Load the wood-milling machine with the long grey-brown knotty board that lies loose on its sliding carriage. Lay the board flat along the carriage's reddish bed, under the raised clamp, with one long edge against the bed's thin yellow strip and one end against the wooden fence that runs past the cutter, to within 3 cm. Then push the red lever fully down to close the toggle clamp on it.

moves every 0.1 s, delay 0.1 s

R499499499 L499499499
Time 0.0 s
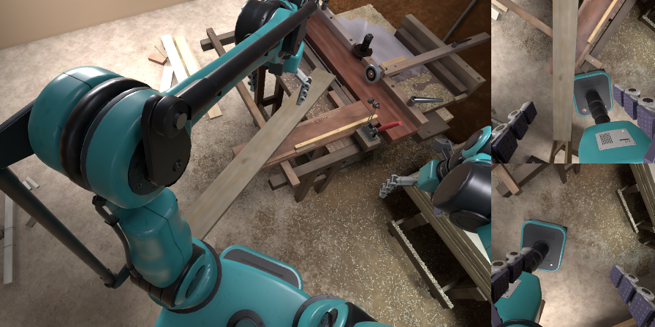C564 R600656298500600500593500463116e544546223 L521638367500600500593500463116e473548276

L499504500
L499513503501501499500
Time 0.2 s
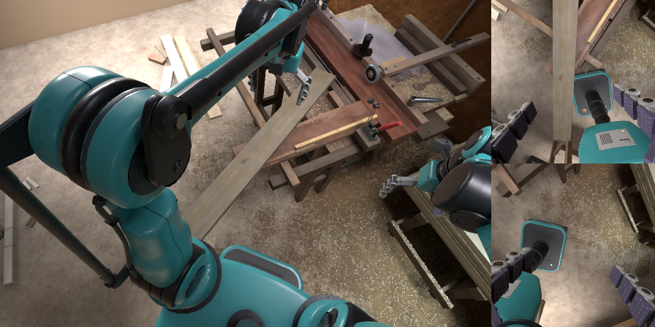C564 R600656298500600500593500463116e544546223 L521639367500600500593500463116e473548276

L499526506503503498500
L498540510504505496500
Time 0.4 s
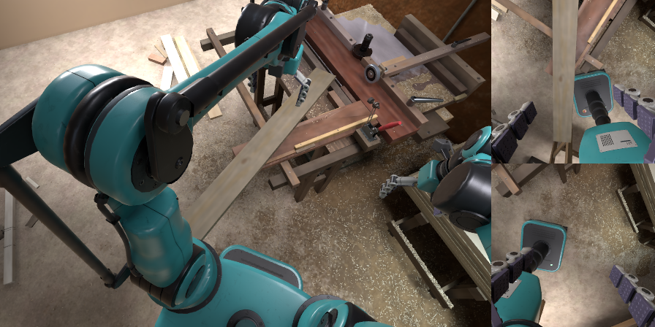C564 R600656298500600500593500463116e544546223 L521642368501600501592500462116e474548277

L498551513505505495500
L498557515505506495500
